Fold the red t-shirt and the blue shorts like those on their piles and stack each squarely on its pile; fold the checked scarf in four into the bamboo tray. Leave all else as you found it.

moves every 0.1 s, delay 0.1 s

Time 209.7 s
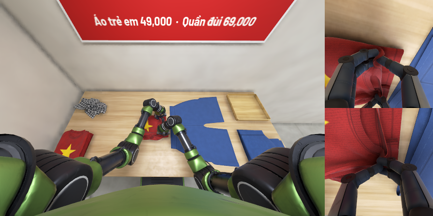C558 R500714317500600500599500515000t500500637i512504642m488504642e554657241 L493714356500600500599500515000t500504638i512491642m488493642e453651270 E500557

R496500499i500495499m500495499 L496500499t500485492i500516493m500514494
R496500499t500503500 L496500499t500484492m500515494
R496499499t500505499i500493498m500493498 L496500498t500483491i500517492m500515493
R496500499t500510495i500489495m500489495 L496501498m500516493
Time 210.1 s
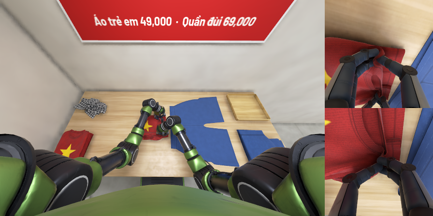C558 R499714317500600500599500515000t500499639i512505643m488505643e554657242 L492714356500600500599500515000t500504639i512492643m488493643e453651270 E500557

R496500498t500513493i500486494m500486494 Li500518492m500516492
R497500498t500516491i500484492m500484492 L496500499t500483490
R497500498t500516490i500484491m500484491 L496500499t500482490
Ri500483491m500483491 Li500519491m500517492
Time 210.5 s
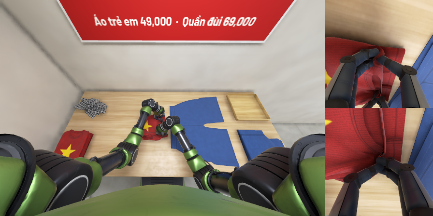C558 R498714317500600500599500515000t500502639i512503643m488503643e553657242 L491714355500600500599500515000t500503640i512492644m488493643e452651269 E500557

hold
Rt500515490 Lt500482489
hold
Lt500481489m500517491
Rt500516490
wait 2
R498497499 L498498499
R496495499 L496496499
R493491499 L493492498
